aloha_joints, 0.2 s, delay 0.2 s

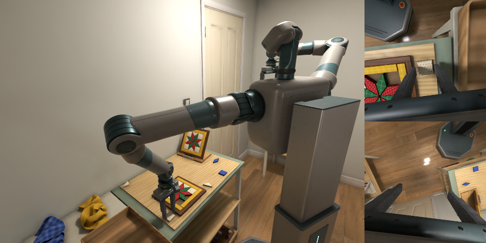R joints -26 122 39 110 120 -88 37, 490 -409 532, 0 0 -100, 0 100 0, 128. L joints 54 94 -115 126 45 -44 79, 217 514 44, 0 0 -100, -45 89 0, 51. Torso joints 841. Base. Camera -470 687 763, 88 -36 -32, -39 -92 -6
[0.943, 1.635, -2.002, 2.204, 0.788, -0.761, 1.377, 0.40, -0.451, 2.137, 0.677, 1.918, 2.095, -1.534, 0.648, 1.00, 0.841, 0.000, 0.000, 0.000]

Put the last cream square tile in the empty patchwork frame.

[0.938, 1.622, -2.008, 2.191, 0.778, -0.752, 1.390, 0.40, -0.451, 2.137, 0.677, 1.917, 2.095, -1.534, 0.648, 1.00, 0.841, 0.000, 0.000, 0.000]
